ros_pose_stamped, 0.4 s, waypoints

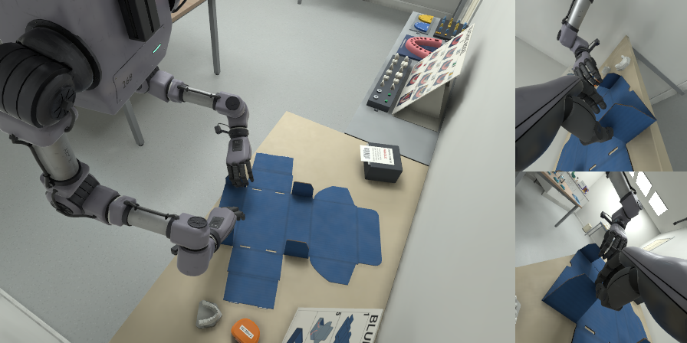R 279 -76 69, 24 38 -89, -14 92 36, 0, tips 17 47 117, 21 56 122, 5 61 122, -13 72 122, -33 72 109. L 258 98 69, 34 -28 -90, -9 94 -33, 35, tips 15 -20 125, 23 -71 125, 5 -71 125, -13 -71 122, -33 -72 109. Base. Camera 479 -512 944, -16 59 -79, 96 29 3
right_pose: {position: {x: 0.2792, y: -0.0763, z: 0.0690}, orientation: {x: -0.048, y: 0.972, z: 0.191, w: 0.131}}
right_gripper: {position: 0.0000}
right_thumb: {thumb_x: 0.0167, thumb_y: 0.0470, thumb_z: 0.1166}
right_index: {index_x: 0.0214, index_y: 0.0564, index_z: 0.1216}
right_middle: {middle_x: 0.0050, middle_y: 0.0605, middle_z: 0.1224}
right_ring: {ring_x: -0.0130, ring_y: 0.0716, ring_z: 0.1218}
right_little: {little_x: -0.0333, little_y: 0.0718, little_z: 0.1093}
left_pose: {position: {x: 0.2580, y: 0.0981, z: 0.0686}, orientation: {x: -0.071, y: 0.971, z: -0.158, w: 0.165}}
left_gripper: {position: 0.0353}
left_thumb: {thumb_x: 0.0151, thumb_y: -0.0204, thumb_z: 0.1247}
left_index: {index_x: 0.0226, index_y: -0.0708, index_z: 0.1254}
left_middle: {middle_x: 0.0050, middle_y: -0.0707, middle_z: 0.1253}
left_ring: {ring_x: -0.0129, ring_y: -0.0712, ring_z: 0.1216}
left_little: {little_x: -0.0332, little_y: -0.0716, little_z: 0.1094}
base: {forward: 0.0000, left: 0.0000, turn_left: 0.000}

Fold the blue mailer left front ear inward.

right_pose: {position: {x: 0.2838, y: -0.0979, z: 0.0590}, orientation: {x: -0.044, y: 0.971, z: 0.119, w: 0.201}}
right_gripper: {position: 0.0228}
right_thumb: {thumb_x: 0.0149, thumb_y: 0.0320, thumb_z: 0.1232}
right_index: {index_x: 0.0223, index_y: 0.0662, index_z: 0.1250}
right_middle: {middle_x: 0.0050, middle_y: 0.0664, middle_z: 0.1248}
right_ring: {ring_x: -0.0128, ring_y: 0.0658, ring_z: 0.1217}
right_little: {little_x: -0.0320, little_y: 0.0662, little_z: 0.1093}
left_pose: {position: {x: 0.2566, y: 0.1164, z: 0.0586}, orientation: {x: -0.077, y: 0.969, z: -0.086, w: 0.218}}
left_gripper: {position: 0.0218}
left_thumb: {thumb_x: 0.0155, thumb_y: -0.0276, thumb_z: 0.1237}
left_index: {index_x: 0.0227, index_y: -0.0665, index_z: 0.1254}
left_middle: {middle_x: 0.0050, middle_y: -0.0667, middle_z: 0.1253}
left_ring: {ring_x: -0.0129, ring_y: -0.0657, ring_z: 0.1216}
left_little: {little_x: -0.0321, little_y: -0.0672, little_z: 0.1094}
base: {forward: 0.0000, left: -0.0001, turn_left: 0.000}
